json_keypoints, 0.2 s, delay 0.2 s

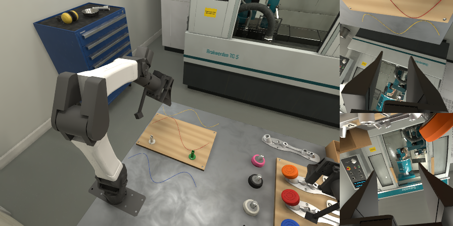R 355 -297 111, 97 5 -24, -3 100 6, 75. L 422 281 140, 56 -41 -72, 37 90 -23, 47. Camera -86 33 648, 64 29 -71, 41 -91 0
{"right": {"points": [238.4, -302.7, 140.4, 356.3, -344.5, 108.5, 353.1, -249.7, 113.8]}, "left": {"points": [354.8, 330.9, 226.3, 434.0, 311.3, 132.1, 409.4, 251.1, 147.7]}}

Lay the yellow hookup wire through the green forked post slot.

{"left": {"points": [447.7, 296.0, 219.6, 496.4, 282.2, 108.1, 475.9, 238.2, 115.4]}}
